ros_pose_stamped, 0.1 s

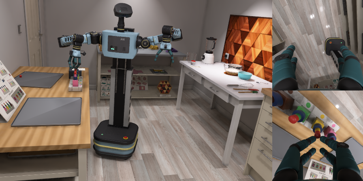R 476 -267 1013, 17 -11 -98, 55 83 0, 8, tips 18 -11 131, 19 14 131, -19 13 131, -19 -12 131. L 388 419 1123, 0 0 -100, 0 -100 0, 112, tips 19 66 131, 19 -66 131, -19 -66 131, -19 66 131. Base. Camera 2159 450 1482, -94 -12 -33, -15 99 7
right_pose: {position: {x: 0.4756, y: -0.2673, z: 1.0134}, orientation: {x: 0.286, y: 0.953, z: -0.031, w: 0.097}}
right_gripper: {position: 0.0084}
right_thumb: {thumb_x: 0.0185, thumb_y: -0.0111, thumb_z: 0.1313}
right_index: {index_x: 0.0186, index_y: 0.0135, index_z: 0.1306}
right_middle: {middle_x: -0.0186, middle_y: 0.0132, middle_z: 0.1308}
right_ring: {ring_x: -0.0186, ring_y: -0.0121, ring_z: 0.1310}
left_pose: {position: {x: 0.3884, y: 0.4195, z: 1.1233}, orientation: {x: 1.000, y: 0.000, z: -0.001, w: 0.000}}
left_gripper: {position: 0.1117}
left_thumb: {thumb_x: 0.0186, thumb_y: 0.0661, thumb_z: 0.1311}
left_index: {index_x: 0.0186, index_y: -0.0661, index_z: 0.1310}
left_middle: {middle_x: -0.0186, middle_y: -0.0661, middle_z: 0.1310}
left_ring: {ring_x: -0.0186, ring_y: 0.0661, ring_z: 0.1310}
base: {forward: 0.0000, left: 0.0000, turn_left: 0.000}

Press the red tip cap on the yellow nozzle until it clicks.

right_pose: {position: {x: 0.4758, y: -0.2672, z: 1.0034}, orientation: {x: 0.286, y: 0.953, z: -0.031, w: 0.097}}
right_gripper: {position: 0.0038}
right_thumb: {thumb_x: 0.0185, thumb_y: -0.0091, thumb_z: 0.1313}
right_index: {index_x: 0.0186, index_y: 0.0111, index_z: 0.1306}
right_middle: {middle_x: -0.0186, middle_y: 0.0104, middle_z: 0.1308}
right_ring: {ring_x: -0.0186, ring_y: -0.0099, ring_z: 0.1310}
left_pose: {position: {x: 0.3885, y: 0.4195, z: 1.1232}, orientation: {x: 1.000, y: 0.000, z: -0.001, w: 0.001}}
